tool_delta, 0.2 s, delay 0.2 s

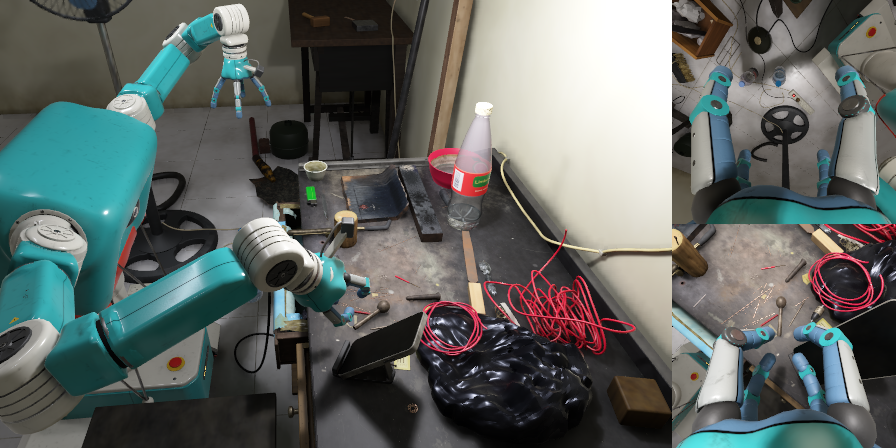R 18 535 544, 47 76 45, 8 47 -88, 33, tips 0 -23 123, 23 0 123, 0 23 123, -23 0 123. L -257 501 1244, 0 100 0, 10 0 -100, 126, tips 0 73 123, 73 0 123, 0 -73 123, -73 0 123. Camera 647, 0 59 81, 100 0 0

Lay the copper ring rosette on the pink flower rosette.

R517612471508499491501t500499500i500500500m500500500r500500500 L500500500
